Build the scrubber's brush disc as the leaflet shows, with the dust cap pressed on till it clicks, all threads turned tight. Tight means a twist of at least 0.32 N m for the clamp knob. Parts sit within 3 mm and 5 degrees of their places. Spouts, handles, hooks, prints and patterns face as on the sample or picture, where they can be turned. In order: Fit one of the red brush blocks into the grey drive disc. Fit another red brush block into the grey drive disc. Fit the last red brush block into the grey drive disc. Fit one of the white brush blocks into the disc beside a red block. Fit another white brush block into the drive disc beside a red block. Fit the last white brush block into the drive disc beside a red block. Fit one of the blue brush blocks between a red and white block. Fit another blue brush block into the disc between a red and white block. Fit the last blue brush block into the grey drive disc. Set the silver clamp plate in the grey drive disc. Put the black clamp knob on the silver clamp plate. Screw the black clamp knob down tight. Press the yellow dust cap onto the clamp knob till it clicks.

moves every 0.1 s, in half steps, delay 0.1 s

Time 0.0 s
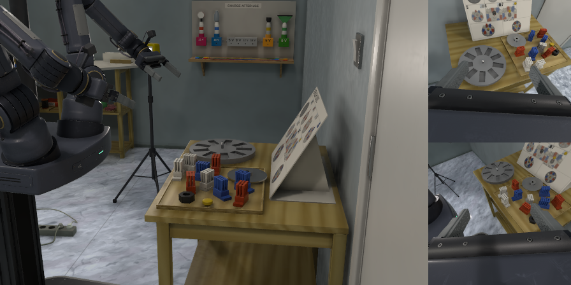C518 R433577573549549572581503442110e345501552 L458581694573552455449497414110e374498681

hold
B501496500
B502486500
B504472500
B506460500
B508449500
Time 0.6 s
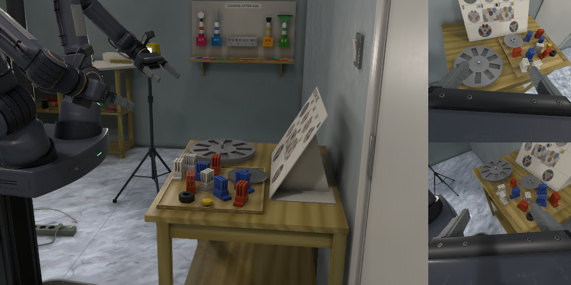C518 R432577566549549572581503442110e345501546 L457582687573552455449497414110e373498675

B509443500
R500500500 L500500500 B510440501
B510440501
B509445500
B508451500
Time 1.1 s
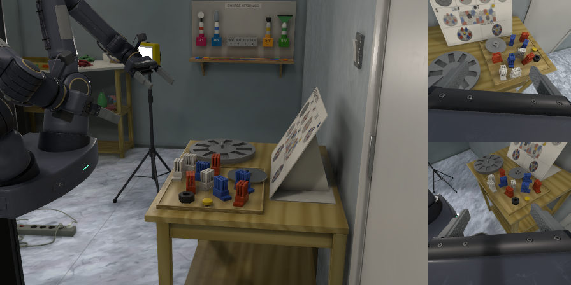C518 R430577534549549572581503442110e342501516 L454582655573552455449497414110e370498645

B506463500
B503475500
B501489500
hold
hold
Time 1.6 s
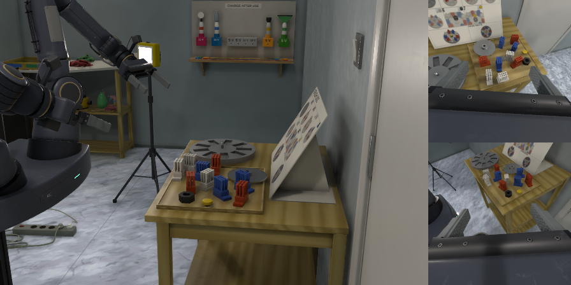C518 R428577519549549572581503442110e340501498 L453581640573552455449497414110e369498627

hold
hold
hold
hold
hold
R500506478500508500500 L516496484500502500500
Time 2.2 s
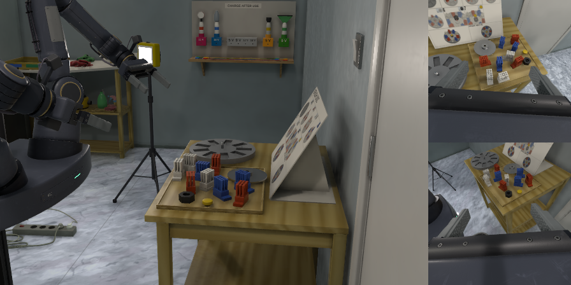C518 R428577519549549572581503442110e340501498 L453582640573552455449497414110e369498627

R501514454500518500500 L536492466502506502500
R502522432498526500500 L554492450502508502500
R503526422498532500500 L565492439502508502500
R503526420498536500500 L570496429504510502500
R503526424498536500500 L573500426504510502500
